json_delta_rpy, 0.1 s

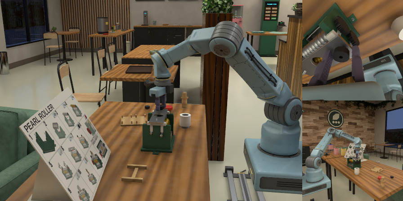R 542 -42 142, -2 1 -100, -40 -92 0, 39. Base. Camera 399 1298 547, 14 -95 -27, -99 -14 0

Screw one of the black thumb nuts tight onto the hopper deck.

{"arm": {"position": {"x": 4.1, "y": 0.1, "z": 0.2}, "rotation": {"roll": 0.2, "pitch": 0.0, "yaw": 12.3}}}
